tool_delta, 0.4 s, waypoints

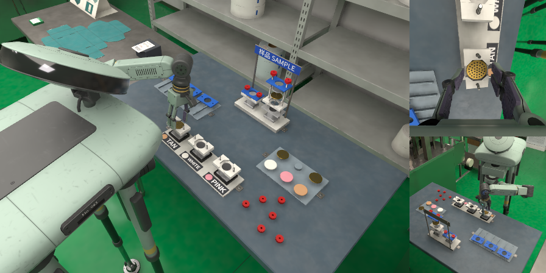R -107 807 843, -12 99 -11, -73 -16 -66, 57. Base. Camera 899, 0 73 68, 100 0 0

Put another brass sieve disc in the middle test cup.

R551473468503500500503
